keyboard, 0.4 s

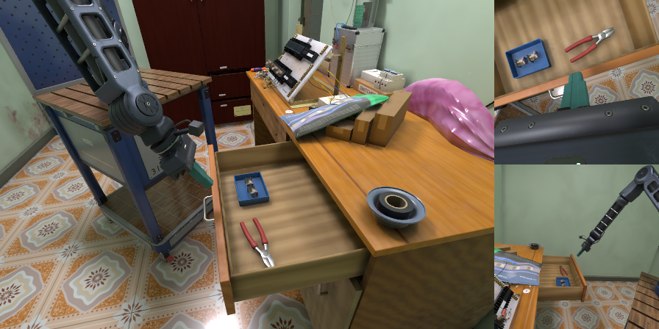R -122 369 474, 50 86 3, 6 1 -100, 0. Camera 562, -4 56 83, 100 6 0

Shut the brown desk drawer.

> a38 f59 w28 q5 l1 z3
